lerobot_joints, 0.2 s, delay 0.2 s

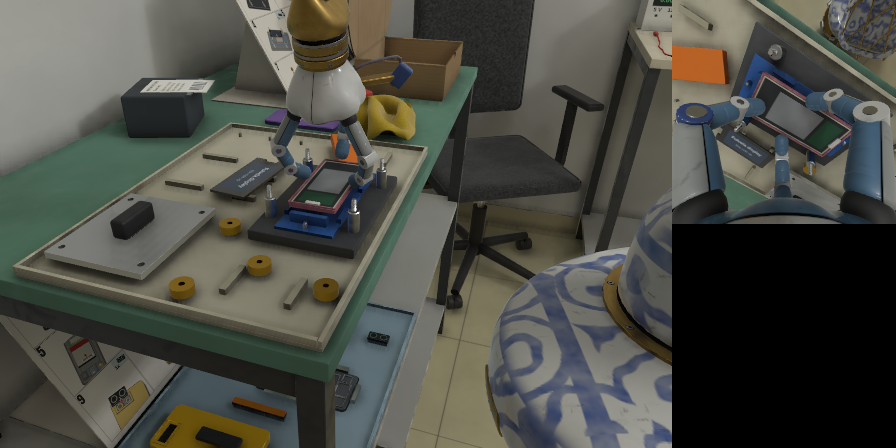R joints 35 24 3 116 -22 38 -90, 385 -272 919, -6 -21 -98, 25 94 -22, 54, tips 0 -32 138, 34 15 140, -33 16 140. Torso joints 536. Base. Camera 326 355 1208, 8 -86 -51, -100 -9 -1
{"j1.pos": 35.4, "j2.pos": 23.8, "j3.pos": 3.1, "j4.pos": 116.4, "j5.pos": -22.2, "j6.pos": 38.1, "j7.pos": -90.3, "grip.pos": 38, "thumb_x.pos": 0.0, "thumb_y.pos": -31.9, "thumb_z.pos": 138.0, "index_x.pos": 33.6, "index_y.pos": 15.5, "index_z.pos": 139.7, "middle_x.pos": -33.4, "middle_y.pos": 15.6, "middle_z.pos": 139.7, "t1.pos": 535.6, "forward.pos": 0.0, "left.pos": 0.0, "turn_left.pos": 0.0}

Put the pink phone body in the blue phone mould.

{"j1.pos": 36.6, "j2.pos": 25.7, "j3.pos": 3.6, "j4.pos": 116.3, "j5.pos": -21.1, "j6.pos": 36.5, "j7.pos": -91.7, "grip.pos": 28, "thumb_x.pos": 0.0, "thumb_y.pos": -31.8, "thumb_z.pos": 138.0, "index_x.pos": 25.5, "index_y.pos": 14.5, "index_z.pos": 137.3, "middle_x.pos": -24.9, "middle_y.pos": 14.6, "middle_z.pos": 137.4, "t1.pos": 535.7, "forward.pos": 0.2, "left.pos": 0.0, "turn_left.pos": 0.0}
